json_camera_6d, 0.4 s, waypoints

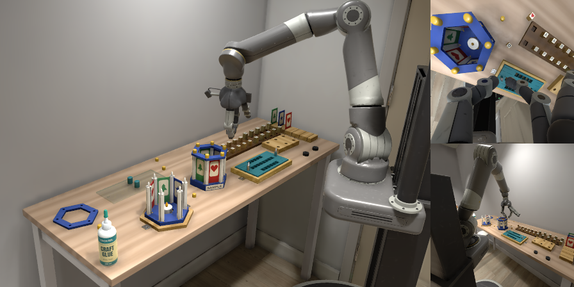R 63 -47 1620, 0 88 47, 29 -45 84, 12, tips 0 -19 176, 30 122 159, 0 16 178, -30 124 157. Base. Camera 788, 4 -91 -40
{"arm": {"position": [0.063, -0.047, 1.620], "rotation": [-0.958, -0.136, 0.253, 0.287, -0.452, 0.845], "gripper": 0.012, "thumb": [0.000, -0.019, 0.176], "index": [0.030, 0.122, 0.159], "middle": [0.000, 0.016, 0.178], "ring": [-0.030, 0.124, 0.157]}, "base": [0.000, 0.000, 0.000]}

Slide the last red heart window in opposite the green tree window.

{"arm": {"position": [0.141, -0.087, 1.736], "rotation": [-0.994, 0.016, -0.108, -0.103, -0.466, 0.879], "gripper": 0.012, "thumb": [0.000, -0.018, 0.176], "index": [0.030, 0.126, 0.156], "middle": [0.000, 0.016, 0.178], "ring": [-0.030, 0.124, 0.158]}, "base": [0.000, 0.000, 0.000]}
